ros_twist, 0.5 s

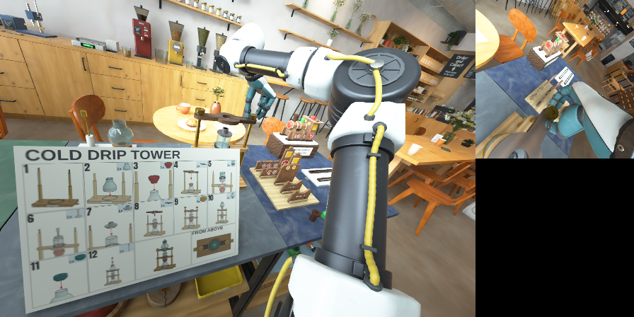R 433 -636 1069, -1 0 -100, -36 -93 0, 30, tips 15 24 124, 24 69 125, 6 70 125, -10 41 57, -22 41 51. Base. Head -57 23. Camera 180 -82 1239, 37 -77 -51, -81 -54 23

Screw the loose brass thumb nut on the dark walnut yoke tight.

twist: {linear: {x: 0.000, y: -0.001, z: -0.001}, angular: {x: 0.00, y: 0.00, z: 1.91}}
gripper: {position: 0.031}
thumb: {thumb_x: 0.000, thumb_y: 0.000, thumb_z: 0.000}
index: {index_x: 0.000, index_y: 0.003, index_z: 0.000}
middle: {middle_x: 0.000, middle_y: 0.000, middle_z: 0.000}
ring: {ring_x: 0.000, ring_y: -0.001, ring_z: 0.009}
little: {little_x: 0.000, little_y: -0.002, little_z: 0.007}
cmd_vel: {linear: {x: 0.000, y: 0.000}, angular: {z: 0.000}}
head: {pan: 0.00, tilt: 0.00}
